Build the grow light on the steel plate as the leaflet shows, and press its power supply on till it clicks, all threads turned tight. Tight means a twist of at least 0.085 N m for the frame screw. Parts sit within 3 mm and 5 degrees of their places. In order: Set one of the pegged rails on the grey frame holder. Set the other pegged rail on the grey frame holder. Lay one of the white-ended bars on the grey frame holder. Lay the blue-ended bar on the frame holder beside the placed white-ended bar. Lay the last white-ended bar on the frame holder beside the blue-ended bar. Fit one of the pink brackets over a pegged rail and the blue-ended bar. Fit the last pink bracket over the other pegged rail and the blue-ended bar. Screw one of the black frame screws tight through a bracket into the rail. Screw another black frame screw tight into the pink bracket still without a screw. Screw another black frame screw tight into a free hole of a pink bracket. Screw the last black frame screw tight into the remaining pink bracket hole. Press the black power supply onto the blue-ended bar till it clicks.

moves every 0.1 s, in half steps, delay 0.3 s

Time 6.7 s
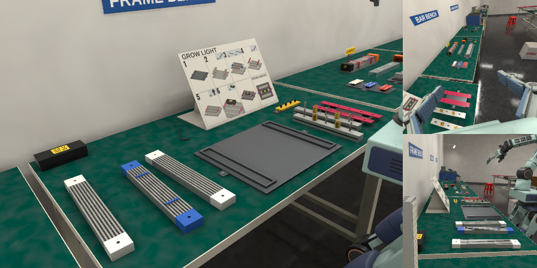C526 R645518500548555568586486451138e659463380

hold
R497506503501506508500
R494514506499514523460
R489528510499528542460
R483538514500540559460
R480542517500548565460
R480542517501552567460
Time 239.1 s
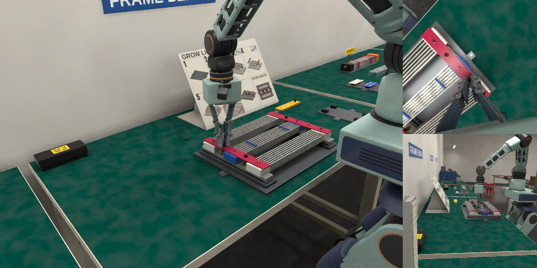C526 R510606462500600499400500491009e546481405

R498506501500532500500e491516484
R499506503502560499500
R498506501501572497500
R498506501501568497500
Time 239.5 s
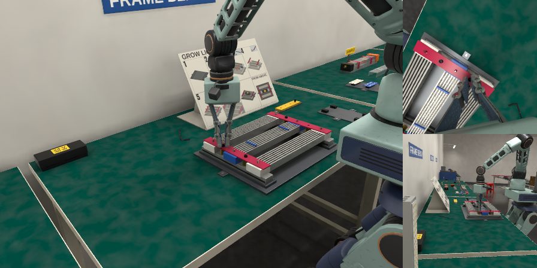C526 R510606462500600499400500503009e546483403

R496506501500544500500
hold
hold
R496506501502548499500e491520480
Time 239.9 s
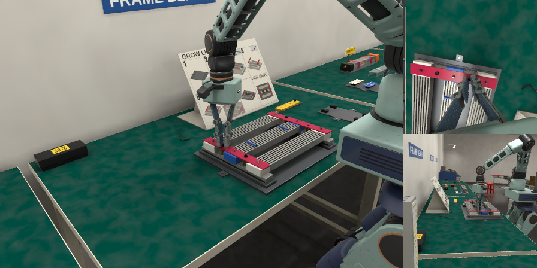C526 R510606462500600500413500550008e544486399

R496506501502592499500
R496506501502608499500e486538469
R496506501502612499500
R495508504501612497500
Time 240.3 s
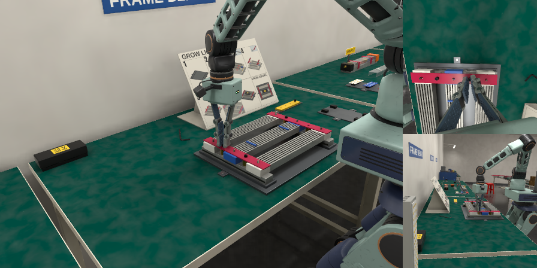C526 R510606462500600500434500575008e543489397

R497506503501606497500e486538475
R497506505502568499500
R499506504503526501500
hold
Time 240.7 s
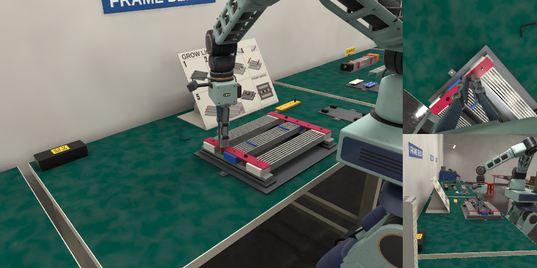C526 R510606462500600499508501600008e541496391

hold
R499506504502502499510
hold
hold
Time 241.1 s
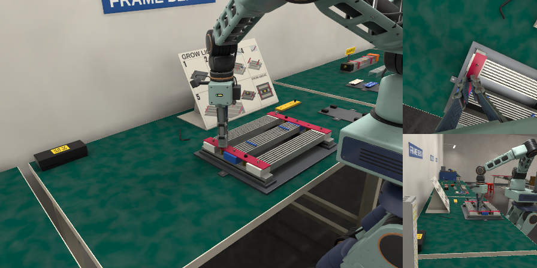C526 R510606462500600500519500598008e541496390

hold
R501490504500498500500
R505464509500492500500
R518448530500474500500
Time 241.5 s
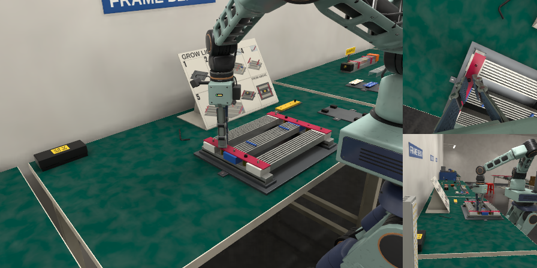C526 R510606463500600500519500598018e541497390

R543456560501448502503e508460546
R558474582499430503500
R563490589498422501500
R563498589500422500500
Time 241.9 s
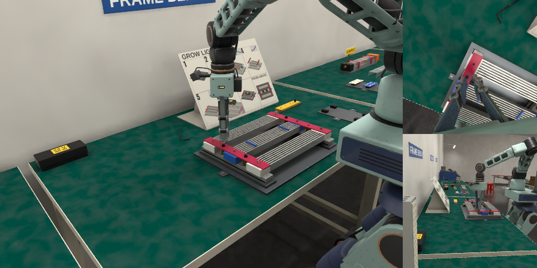C526 R513598467500600501504499600018e543490395

R563500591501422502500
R565500590501420502500e513480591
R563500591501420502500e514486588
R563500589503420501500e521486590
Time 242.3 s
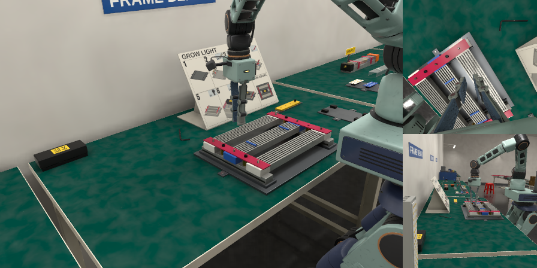C526 R527596487500600499449500586021e544482416

R563498589503422501500e526488588
R565498590501420502500e529494589
R563500591501420502500e531498589
R563500591503420501500e537500587
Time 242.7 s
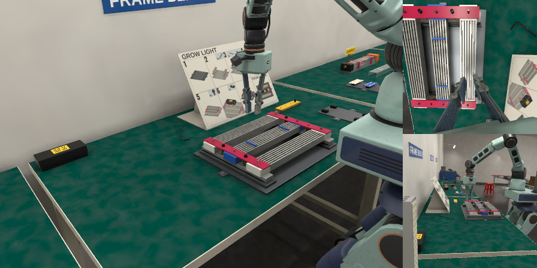C526 R543596510500600500406500535021e548479436

R565500590503420501500e540504584
R565500590503420501500e542508583
R565500590501420502500e545514580
R565500590501420502500e549518579
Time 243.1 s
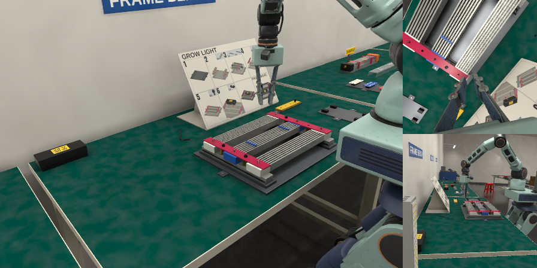C526 R555596527500600499401500483021e556480456

R565500590503422501500e551520574
R563498591503422503500e553524571
R563500589503420503500
R565502590503420501500
